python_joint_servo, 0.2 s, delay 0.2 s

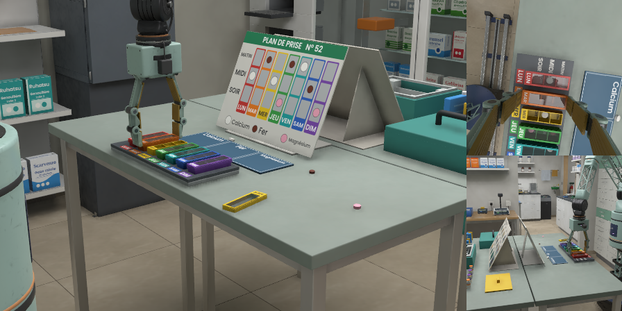R joints -32 51 106 0 23 -57, 671 403 54, 0 0 -100, 100 0 0, 110. Torso joints 262. Base. Camera -242 -1112 546, 58 76 -30, 79 -61 -1
arm.servo_j([-0.563, 0.885, 1.852, -0.005, 0.407, -1.002])
arm.gripper.move(0.110)
torso.move(0.262)
base.move(0.000, 0.000, 0.000)

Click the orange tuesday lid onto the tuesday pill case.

arm.servo_j([-0.563, 0.899, 1.851, -0.008, 0.393, -1.000])
arm.gripper.move(0.100)
